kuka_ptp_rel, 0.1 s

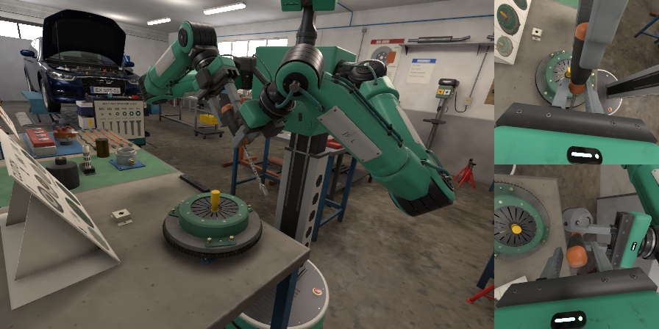R joints 76 20 -64 104 -92 77 -101, 528 92 362, 0 60 -80, -2 80 60, 50. L joints 47 36 -30 108 99 -98 144, 527 137 315, -17 -67 -72, -98 13 12, 27. Torso joints 731. Base. Camera 948 489 445, -74 -59 -33, -64 76 9

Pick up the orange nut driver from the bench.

R: PTP_REL {A1 -0.35, A2 -0.39, A3 -0.46, A4 -0.25, A5 -0.59, A6 -0.45, A7 0.00}
L: GRIP(0.0)
